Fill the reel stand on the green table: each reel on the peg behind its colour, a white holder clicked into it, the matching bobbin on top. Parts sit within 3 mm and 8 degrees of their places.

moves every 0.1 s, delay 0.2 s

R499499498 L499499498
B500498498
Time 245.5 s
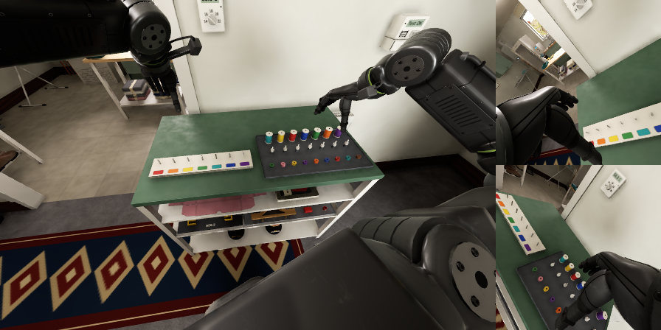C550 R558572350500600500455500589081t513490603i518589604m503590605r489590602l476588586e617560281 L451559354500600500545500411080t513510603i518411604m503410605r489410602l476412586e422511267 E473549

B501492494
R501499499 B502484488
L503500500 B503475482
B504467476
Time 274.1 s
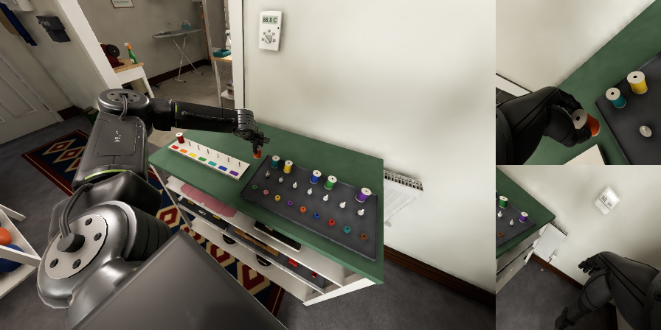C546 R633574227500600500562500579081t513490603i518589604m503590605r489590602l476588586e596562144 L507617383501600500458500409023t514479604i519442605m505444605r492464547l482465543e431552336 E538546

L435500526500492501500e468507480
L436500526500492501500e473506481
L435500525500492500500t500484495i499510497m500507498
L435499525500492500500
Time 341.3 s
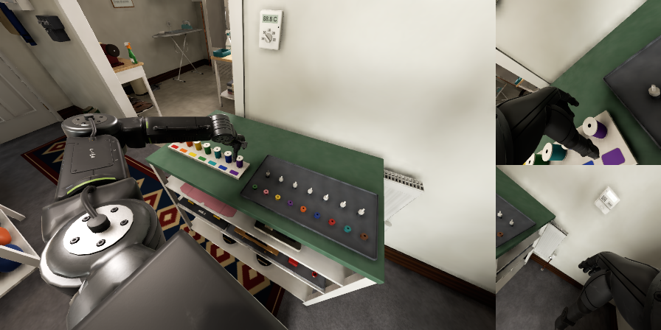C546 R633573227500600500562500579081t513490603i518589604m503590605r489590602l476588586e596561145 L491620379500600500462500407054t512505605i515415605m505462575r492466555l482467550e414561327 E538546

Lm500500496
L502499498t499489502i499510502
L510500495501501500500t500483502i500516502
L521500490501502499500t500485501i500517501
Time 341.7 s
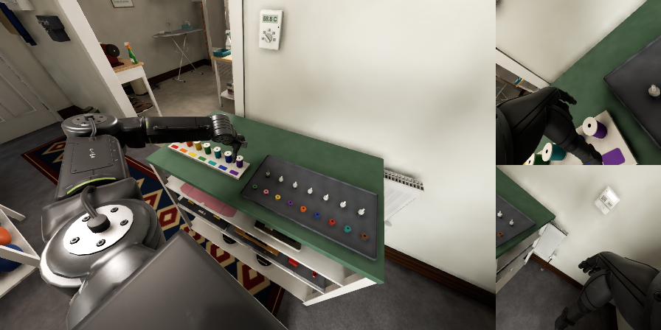C546 R633573227500600500562500579081t513490603i518589604m503590605r489590602l476588586e596561145 L491620379500600500462500407061t513511603i513411604m505463563r492466555l482467550e414561327 E538546

L533501485501504499500t500490500i500512500e518501513
L543501480501506499500t500491500i500511500e526501517
L550501477502507499500t500488500i500512500
L553504475502507499500i500505500
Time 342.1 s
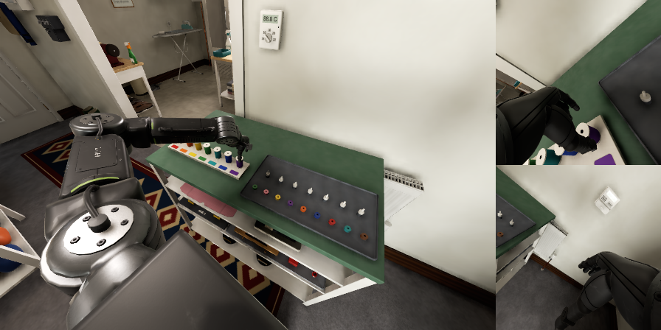C546 R633573227500600500562500579081t513490603i518589604m503590605r489590602l476588586e596561145 L497620377501600501460501408035t513494605i513429605m505463563r492466555l482467550e417562329 E538546

L550508475502506499500t500492500i500505500
L541514480502505499500t500498499i500506499
L526518487501505499500i500501500
L512518493t500497499i500503499
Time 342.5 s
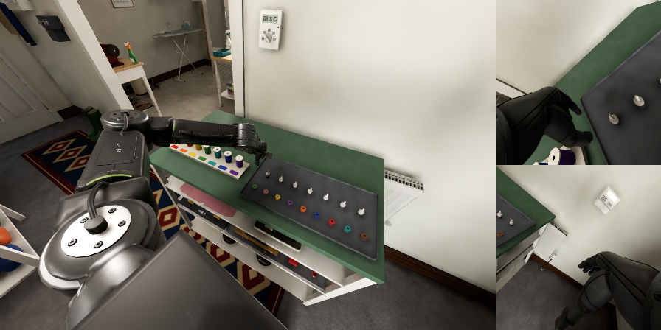C546 R633573227500600500562500579081t513490603i518589604m503590605r489590602l476588586e596561145 L514621369501600503453503412019t513483605i513438605m505463563r492466555l482467550e429563336 E538546

Lt501490498i501507498m500500498r500500499l500500499
Lt500501500i500499500m500501500r500500501l500500501
L499501500t500496499i500505499m500500499r500500499l500500499
Lt499504501i499496501m500500501r500500501l500500501
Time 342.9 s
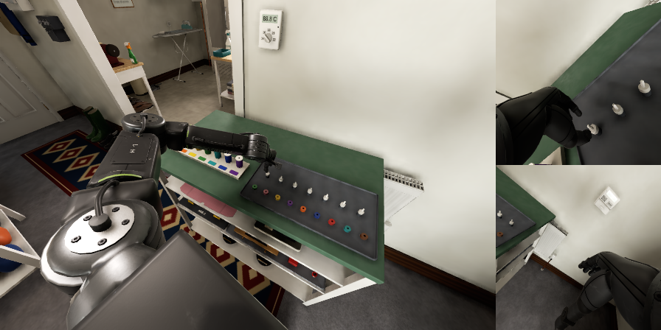C546 R633573227500600500562500579081t513490603i518589604m503590605r489590602l476588586e596561145 L521627365502600503449504414013t513479604i513443604m505463562r492466555l482467550e434567337 E538546

hold
L499503500
L499511500
L499518500
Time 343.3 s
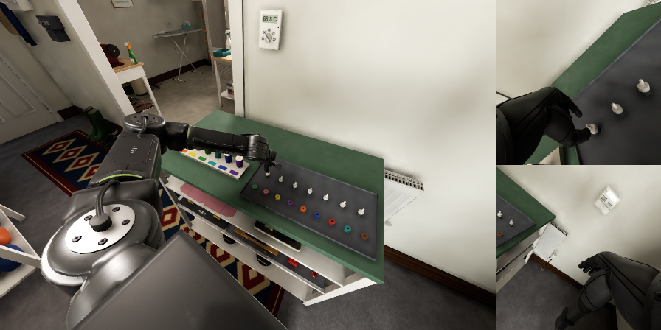C546 R633573227500600500562500579081t513490603i518589604m503590605r489590602l476588586e596561145 L521627366502600503449504414012t513478604i513444604m505464562r492466555l482467550e434567338 E538546

L499521500e505506501
L499518499e504504501
hold
L499504499
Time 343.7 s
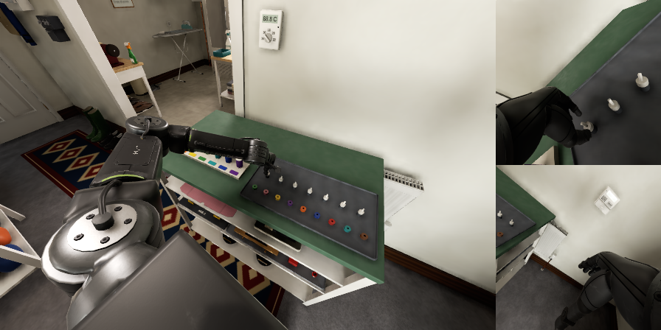C546 R633573227500600500562500579081t513490603i518589604m503590605r489590602l476588586e596561145 L521633366502600503449504414015t513480604i513441605m505463562r492466556l482467550e435569338 E538546

hold
hold
Lt500495500i500503500
hold
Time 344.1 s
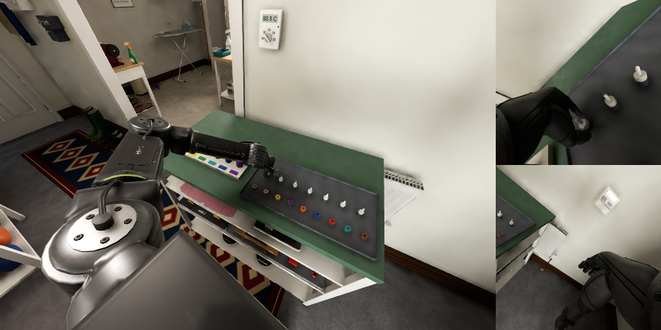C546 R633573227500600500562500579081t513490603i518589604m503590605r489590602l476588586e596561145 L521635366502600503449504414015t513480604i513441605m505463562r492466556l482467550e436569338 E538546

Lt500495500i500504500
Lt500496500i500504500
Lt500496500
Lt500501500i500504500
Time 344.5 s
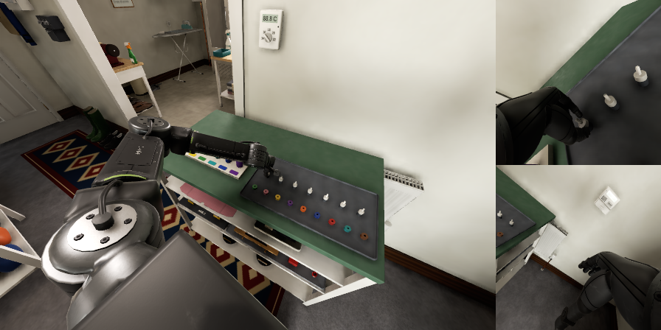C546 R633573227500600500562500579081t513490603i518589604m503590605r489590602l476588586e596561145 L521635366502600503449504414009t513476604i513444605m505463562r492466556l482467550e436569338 E538546

Li500504500
Li500504500
Li500504500
Li500504500
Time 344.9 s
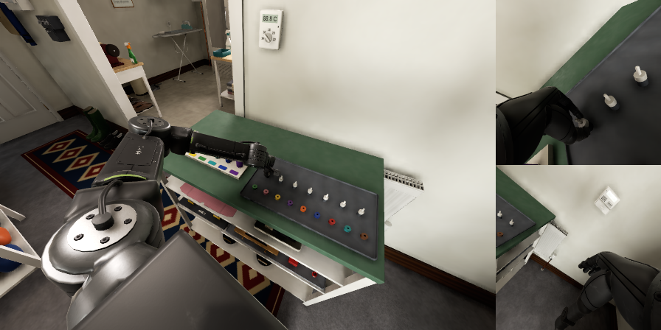C546 R633573227500600500562500579081t513490603i518589604m503590605r489590602l476588586e596561145 L521635366502600503449504414007t513476605i513448605m505463562r492466556l482467550e436569338 E538546

Lt500496499i500502499r500500499l500500499
Lt501491498i501506498m500500499r500500498
Lt501487497i502510496m500500497r500500497l501500498
Ll501500498
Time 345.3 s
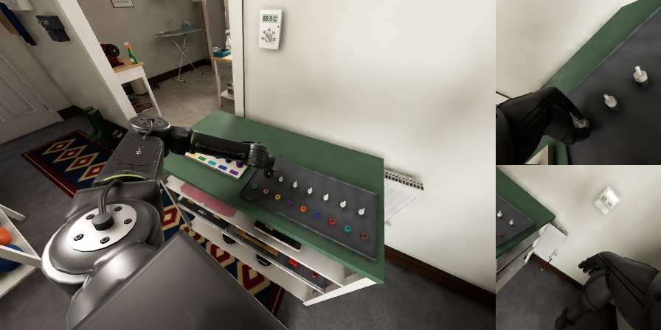C546 R633573227500600500562500579081t513490603i518589604m503590605r489590602l476588586e596561145 L521635366502600503449504414006t512476604i513451605m505463562r492466556l482467550e436569338 E538546

L499498499t501488497i502511496m500500497r500500498
L499496499i502512496m500500497r500500498l500500498
L499493500r500500498l500500498
L499490500m500500497r500500498
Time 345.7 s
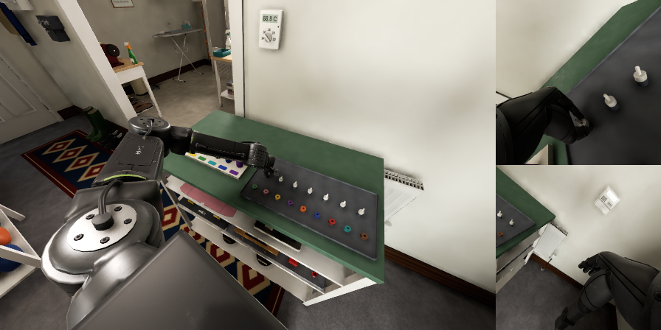C546 R633573227500600500562500579081t513490603i518589604m503590605r489590602l476588586e596561145 L521635366502600503449504414004t513474604i514451605m505463559r492466553l483467548e436569338 E538546

L499485500r500500498l500500498
L499477499501499500500
L495468501501497500500m500500498r500500498l500499498
L486462506500495500500
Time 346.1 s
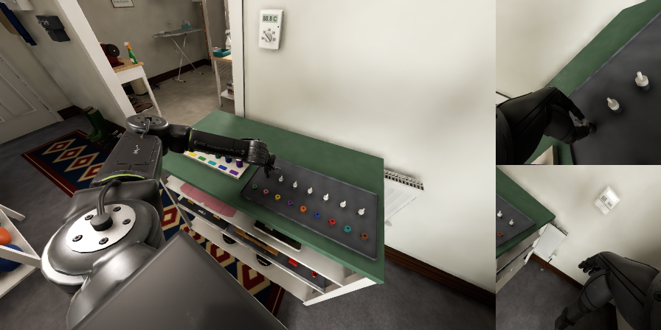C546 R633573227500600500562500579081t513490603i518589604m503590605r489590602l476588586e596561145 L521631366502600503449504414004t512474604i514451605m505463556r492466550l482467546e435568338 E538546

L474464514500494500500
L459474522500494500500t502488497m500499498r500499499l500499499
L448486527500494500500
L442495530500494500500
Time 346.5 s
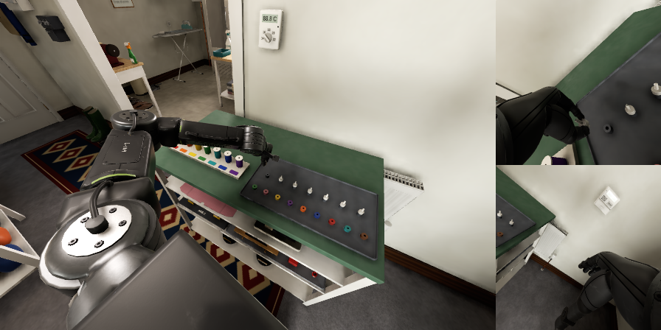C546 R633573227500600500562500579081t513490603i518589604m503590605r489590602l476588586e596561145 L516619369502600504454505411004t512474604i514451605m505463554r492466549l482466544e431564337 E538546

L440499531500493500500
L440499532500493500500r499499499l500499499
L441499531500493500500
L441499531500494500500
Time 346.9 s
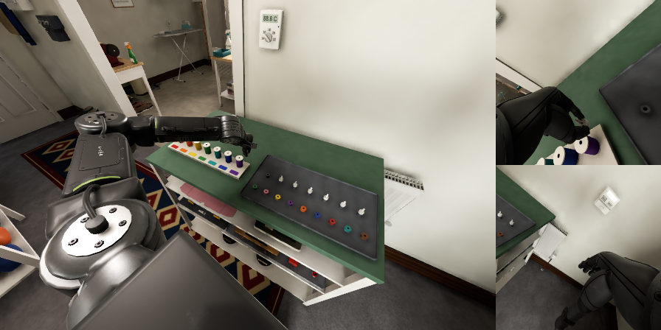C546 R633573227500600500562500579081t513490603i518589604m503590605r489590602l476588586e596561145 L500617378502600504460505409005t513474605i514451605m505462553r492466548l482465544e418561330 E538546

L441500531500494500500
L441500531500493501500
L441500531500493501500
L441499530501493501500
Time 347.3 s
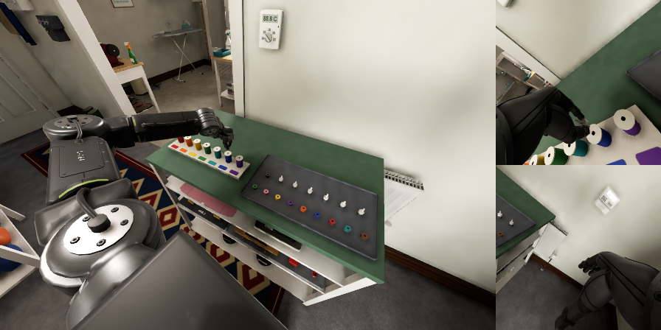C546 R633573227500600500562500579081t513490603i518589604m503590605r489590602l476588586e596561145 L477617391502600504468504405005t513474605i514451605m505462553r491465547l482464543e409560323 E538546

L441499530501493500500
L441499530501493500500
L441499531500493500500
L441499531500494500500
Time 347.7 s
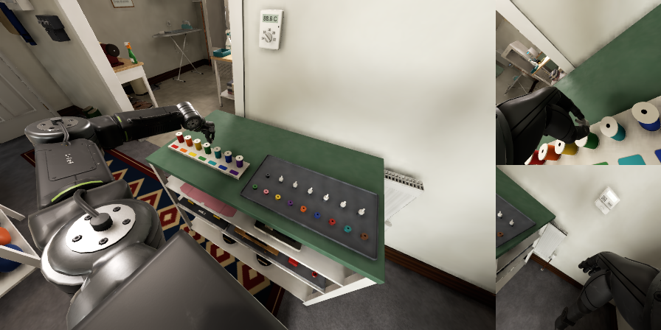C546 R633573227500600500562500579081t513490603i518589604m503590605r489590602l476588586e596561145 L457617402501600504476504403005t513474605i514451605m505462553r491465547l482464543e405559319 E538546

L441500531501494500500t503488496r500499500
L441500531501494501500
L442500530501493501500
L446500528501493501500e517504517
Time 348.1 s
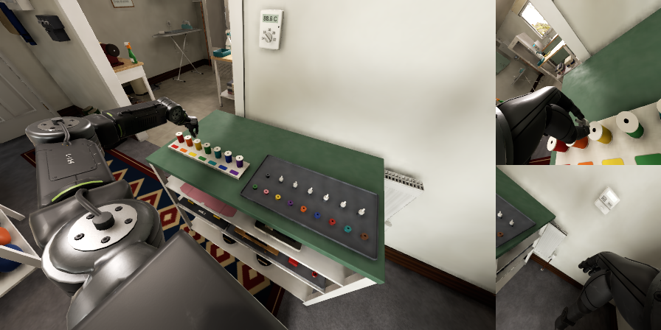C546 R633573227500600500562500579081t513490603i518589604m503590605r489590602l476588586e596561145 L436617413502600504483504402005t513474605i514451605m505462553r491464547l482464543e405559319 E538546

L452501525501494501500e520505519
L462503520501496501500e522505519
L474504513501497501500
L487502507
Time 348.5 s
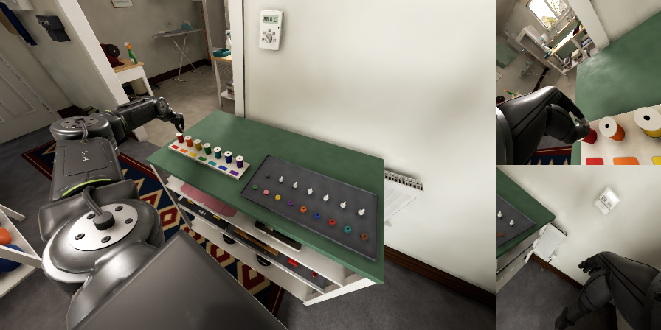C546 R633573227500600500562500579081t513490603i518589604m503590605r489590602l476588586e596561145 L420618422501600504490504401005t514474604i514451605m505462553r491464547l482464543e411561324 E538546

hold
hold
hold
hold
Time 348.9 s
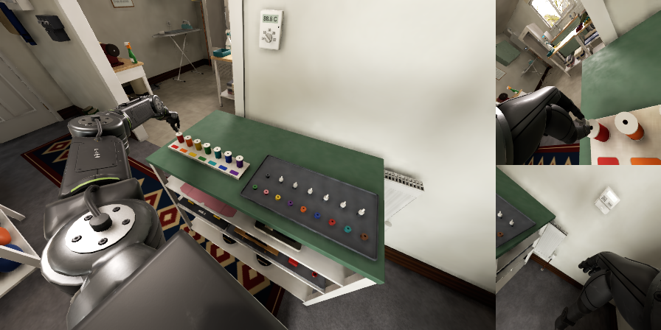C546 R633573227500600500562500579081t513490603i518589604m503590605r489590602l476588586e596561145 L413619425500600505492505400005t514474604i514451605m505462553r491464547l482464543e415562328 E538546

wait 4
L500501499
L500504499
L500506499
L499506499
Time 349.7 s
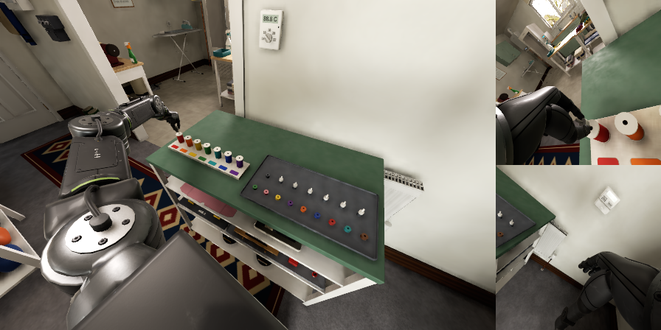C546 R633573227500600500562500579081t513490603i518589604m503590605r489590602l476588586e596561145 L413619425500600505492505400005t514474604i514451605m505462553r491464547l482464543e415562328 E538546

L499505499
L499504498
L500505499t501489497i501511496
L500506499
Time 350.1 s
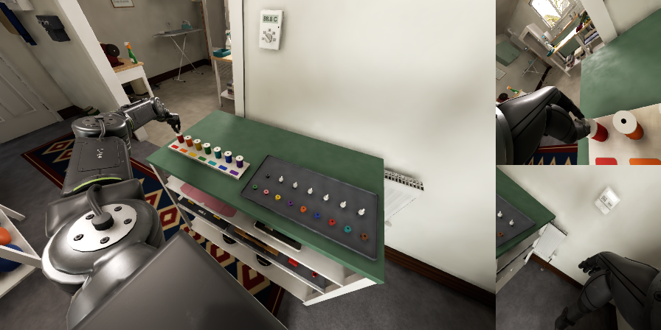C546 R633573227500600500562500579081t513490603i518589604m503590605r489590602l476588586e596561145 L413621426500600505492505400005t514474604i514451605m505462553r491464547l482464543e416563328 E538546

L499506500499500500500
hold
hold
L500505500
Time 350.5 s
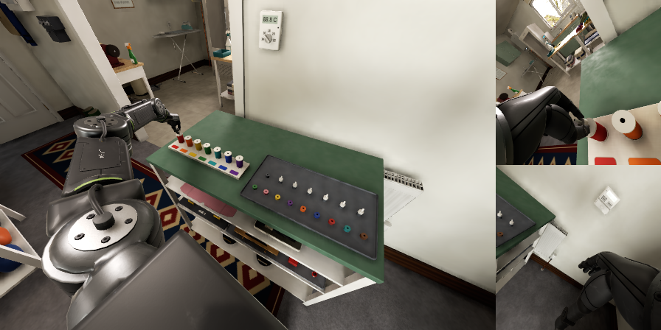C546 R633573227500600500562500579081t513490603i518589604m503590605r489590602l476588586e596561145 L413622426500600505492505400004t513474604i514451605m505462553r491464547l482464543e416563329 E538546

hold
L500504500
L500500499
L499496499
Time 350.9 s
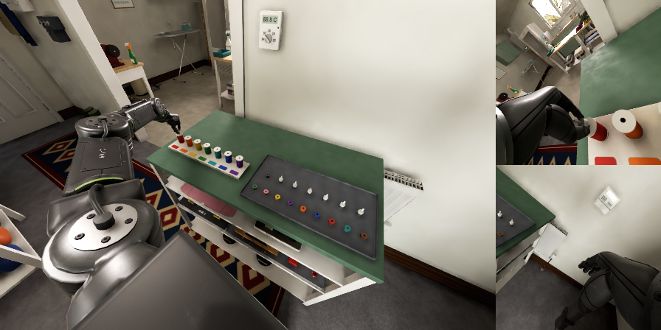C546 R633573227500600500562500579081t513490603i518589604m503590605r489590602l476588586e596561145 L413622426500600505492505400004t513474604i514451605m505462553r491464547l482464543e417563329 E538546

L499493499
L499491499
hold
hold
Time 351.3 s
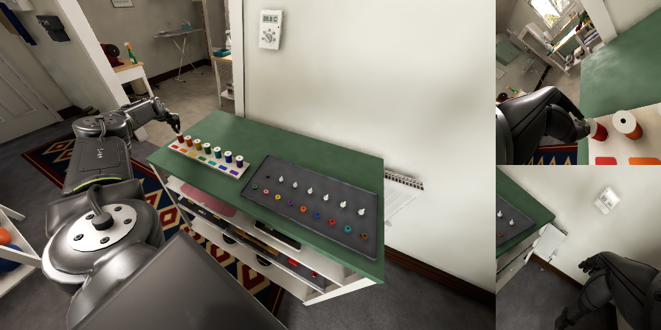C546 R633573227500600500562500579081t513490603i518589604m503590605r489590602l476588586e596561145 L413621425500600504492504400005t514474604i514451605m505462553r491464547l482464543e416563328 E538546

hold
hold
hold
L500502499
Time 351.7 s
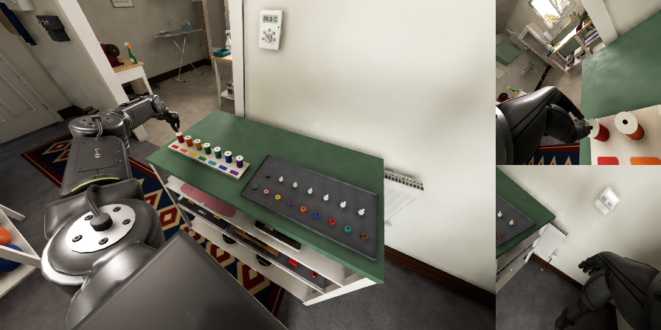C546 R633573227500600500562500579081t513490603i518589604m503590605r489590602l476588586e596561145 L413619425500600504492504400005t514474604i514451605m505462553r491464547l482464543e415562328 E538546

L500504498
L500506498t500489497
L500506498
L500506499
L500505500
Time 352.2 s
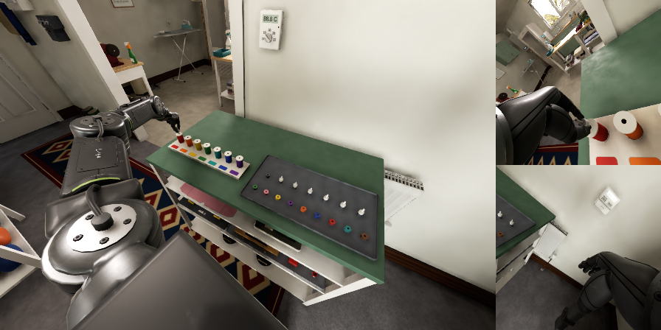C546 R633573227500600500562500579081t513490603i518589604m503590605r489590602l476588586e596561145 L413620425500600504492504400005t514474604i514451605m505462553r491464547l482464543e416563328 E538546

L500504500
L499504500
hold
hold
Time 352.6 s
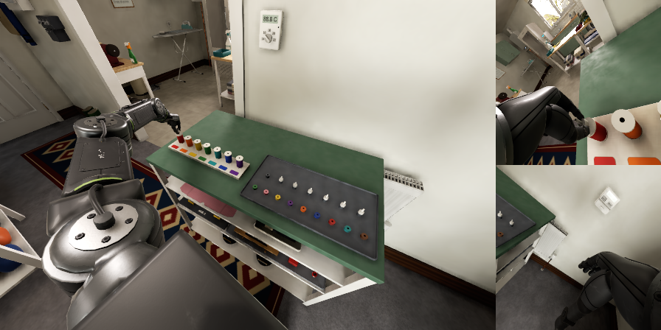C546 R633573227500600500562500579081t513490603i518589604m503590605r489590602l476588586e596561145 L413622426500600504492504400005t513474604i514451605m505462553r491464547l482464543e416563329 E538546

hold
hold
L500504499t502483494i503517493
L499506499t502480493i503519491
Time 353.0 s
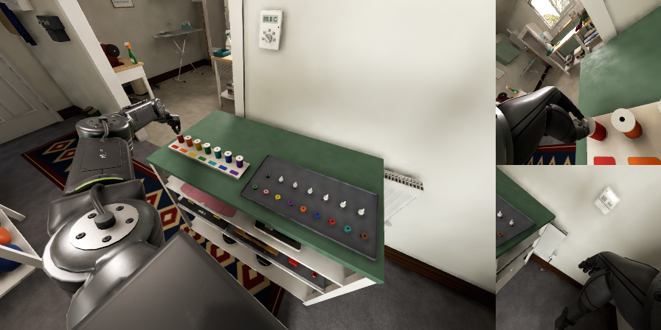C546 R633573227500600500562500579081t513490603i518589604m503590605r489590602l476588586e596561145 L413623426500600504492504400005t513474604i514451605m505462553r491464547l482464543e417564329 E538546

L499508499t502479493i503520491
L499508500t503480493
L499508500t505480493
L499508500
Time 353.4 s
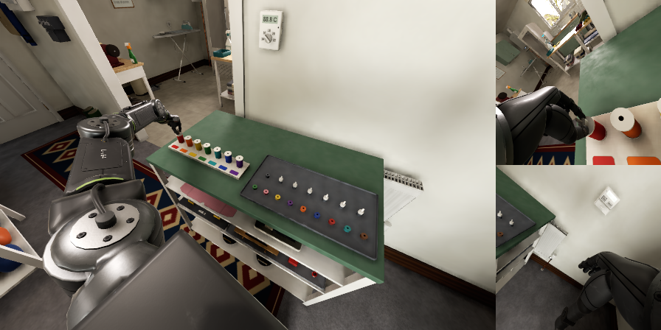C546 R633573227500600500562500579081t513490603i518589604m503590605r489590602l476588586e596561145 L413623426500600505492505400004t512474604i516452605m505462553r491464547l482464543e417564329 E538546

hold
hold
L498507501t505485495i503515494
Lt502495499i501505498
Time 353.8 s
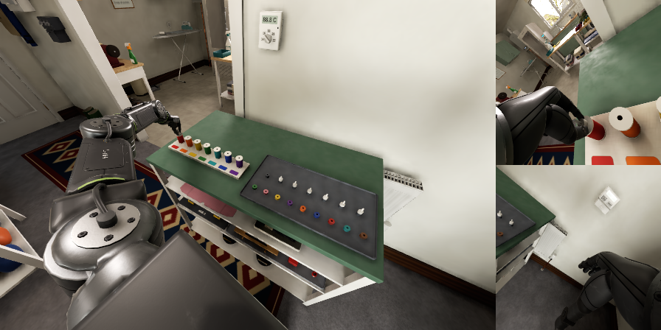C546 R633573227500600500562500579081t513490603i518589604m503590605r489590602l476588586e596561146 L413624426500600505492505400004t511473604i514452605m505462553r491464547l482464543e417565330 E538546

Lt500501500i499500500
Lt499502500i498499500
Lt500503500i499499499
Lt500503500i500498499
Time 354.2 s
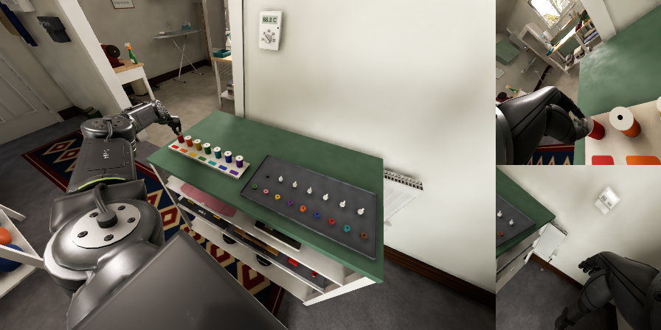C546 R633573227500600500562500579081t513490603i518589604m503590605r489590602l476588586e596561146 L413624426500600504492504400004t511474604i514450605m505462553r491464547l482464543e418565330 E538546

Lt500507501i499494500m500500501r500501501l500501501
Lt501510501i499491500m500499503r500500503l500502504
Lt501511502i499493500m500500504r500500504l500501503
Lt501512502i500497500m500501507r500501503l501501504
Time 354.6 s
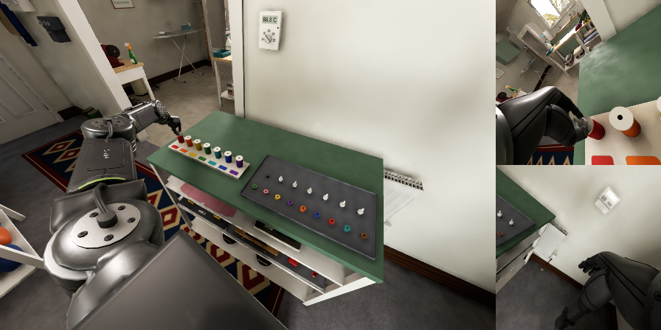C546 R633573227500600500562500579081t513490603i518589604m503590605r489590602l476588586e596561146 L413624426500600504492504400007t511474603i513447605m505462553r491464547l482465543e418565330 E538546

Lt501512502r500502504
Lt501513502m500500503
L500503499t502513502m500500502r500501503l500500501
L499492500501501500500t501503501l500500501
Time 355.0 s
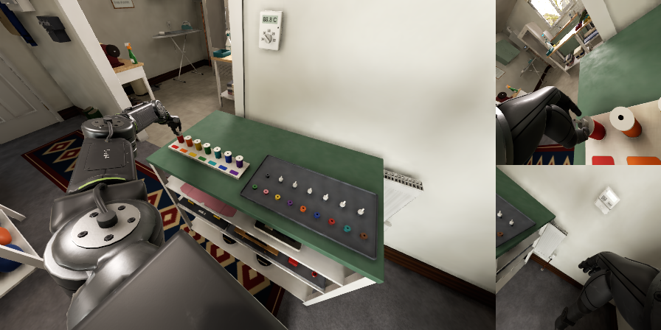C546 R633573227500600500562500579081t513490603i518589604m503590605r489590602l476588586e596561145 L413624426500600504493504400012t512477603i513440605m505463559r491465552l482466547e418565330 E538546

L501478498501502500500t500494500r500500502l500500501
L511470492501503499500t499492500m500500501l500500501
L525469484500505500500m500500501
L540476477500506500500
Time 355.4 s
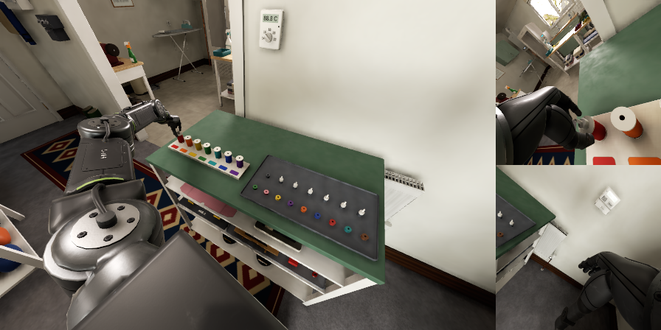C546 R633573227500600500562500579081t513490603i518589604m503590605r489590602l476588586e596561144 L413623425500600504491504400022t513486605i513441605m505463561r492466555l482466549e417564328 E538546

L551486471500507500500
L557494468500506499500
L559498466500506499500
L560499466499507499500
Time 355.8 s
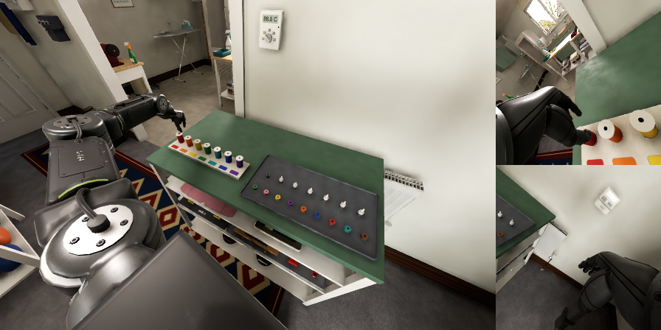C546 R633573227500600500562500579081t513490603i518589604m503590605r489590602l476588586e596561145 L424615419500600505485505401016t513481605i513441605m505463562r491466556l482466549e408559322 E538546

L560499466499507499500
L560499466499507499500
L559500466499507500500
L559500466499507500500
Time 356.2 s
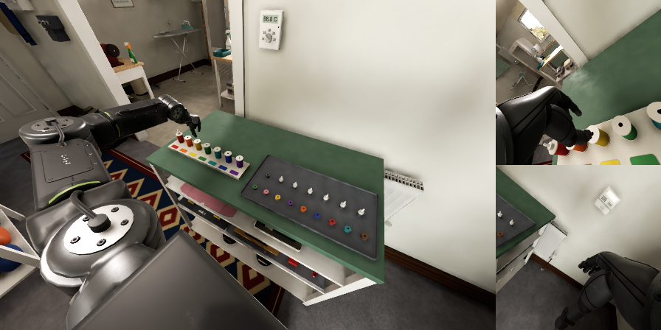C546 R633573227500600500562500579081t513490603i518589604m503590605r489590602l476588586e596561145 L442614410501600505479505402016t513481605i513441605m505463562r491466556l482466549e404558318 E538546

L560500466499507499500
L560500467500507499500
L559500467500506499500
Re501500500 L559500467500506500500e518501517
